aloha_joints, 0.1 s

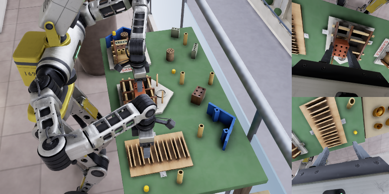R joints 108 68 -98 105 -81 97 26, 413 -330 171, 0 0 -100, 20 -98 0, 76. L joints 109 15 -101 108 -75 79 106, 353 -2 136, 0 0 -100, -29 96 0, 44. Torso joints 391. Base. Camera 487 -951 1112, -7 67 -74, 100 9 -2
[1.895, 0.265, -1.768, 1.877, -1.304, 1.377, 1.846, 0.40, 1.893, 1.180, -1.715, 1.840, -1.411, 1.689, 0.458, 0.69, 0.391, 0.000, 0.000, 0.000]

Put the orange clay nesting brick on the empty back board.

[1.877, 0.261, -1.784, 1.884, -1.328, 1.359, 1.856, 0.31, 1.893, 1.180, -1.715, 1.840, -1.411, 1.689, 0.458, 0.69, 0.391, 0.000, 0.000, 0.000]
